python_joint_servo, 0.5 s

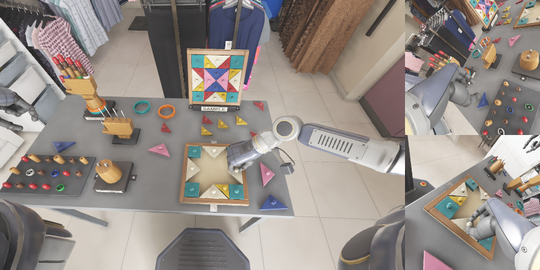R joints 54 77 -111 101 106 -51 -63, 368 -108 36, 0 0 -100, -15 99 0, 6, tips 14 30 125, 16 58 126, 6 45 63, -10 43 56, -22 42 51. L joints 84 71 -48 70 87 -100 -54, 411 528 221, 0 0 -100, -82 58 0, 14, tips 15 -27 124, 15 -68 125, 7 -44 74, -10 -40 66, -21 -39 59. Torso joints 527. Base. Head 2 55. Camera 105 4 618, 57 2 -82, 3 -100 0
right.servo_j([0.945, 1.336, -1.931, 1.767, 1.854, -0.890, -1.100])
right.gripper.move(0.006)
right.move_thumb(0.014, 0.030, 0.125)
right.move_index(0.016, 0.058, 0.126)
right.move_middle(0.006, 0.045, 0.063)
right.move_ring(-0.010, 0.043, 0.056)
right.move_little(-0.022, 0.042, 0.051)
left.servo_j([1.463, 1.232, -0.846, 1.229, 1.525, -1.738, -0.944])
left.gripper.move(0.014)
left.move_thumb(0.015, -0.027, 0.124)
left.move_index(0.015, -0.068, 0.125)
left.move_middle(0.007, -0.044, 0.074)
left.move_ring(-0.010, -0.040, 0.066)
left.move_little(-0.021, -0.039, 0.059)
torso.move(0.527)
base.move(0.000, 0.000, 0.000)
head.move(0.033, 0.957)

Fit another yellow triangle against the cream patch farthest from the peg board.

right.servo_j([0.943, 1.337, -1.931, 1.766, 1.855, -0.891, -1.099])
right.gripper.move(0.012)
right.move_thumb(0.015, 0.028, 0.125)
right.move_index(0.015, 0.066, 0.126)
right.move_middle(0.006, 0.044, 0.069)
right.move_ring(-0.010, 0.041, 0.063)
right.move_little(-0.021, 0.039, 0.057)
left.move_thumb(0.015, -0.026, 0.124)
